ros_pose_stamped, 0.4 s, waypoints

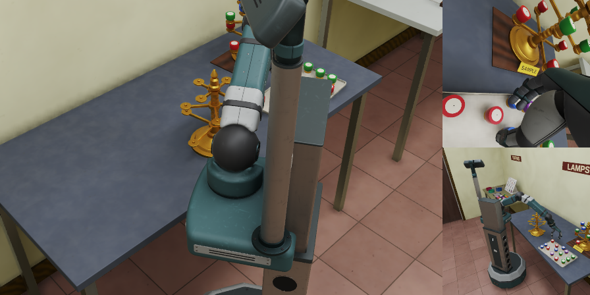R 53 -689 118, -25 9 -96, 33 -93 -18, 44, tips 15 17 125, 24 76 126, 6 76 126. Base. Camera -133 994 1240, 17 -73 -66, -97 -22 0
pose: {position: {x: 0.0532, y: -0.6885, z: 0.1178}, orientation: {x: -0.975, y: -0.178, z: 0.118, w: 0.069}}
gripper: {position: 0.0443}
thumb: {thumb_x: 0.0149, thumb_y: 0.0170, thumb_z: 0.1245}
index: {index_x: 0.0238, index_y: 0.0763, index_z: 0.1259}
middle: {middle_x: 0.0064, middle_y: 0.0763, middle_z: 0.1258}
base: {forward: 0.0000, left: 0.0000, turn_left: 0.000}

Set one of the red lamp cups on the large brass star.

pose: {position: {x: 0.0433, y: -0.7093, z: 0.0806}, orientation: {x: -0.944, y: -0.267, z: 0.187, w: 0.047}}
gripper: {position: 0.0441}
thumb: {thumb_x: 0.0148, thumb_y: 0.0172, thumb_z: 0.1245}
index: {index_x: 0.0238, index_y: 0.0761, index_z: 0.1258}
middle: {middle_x: 0.0064, middle_y: 0.0762, middle_z: 0.1258}
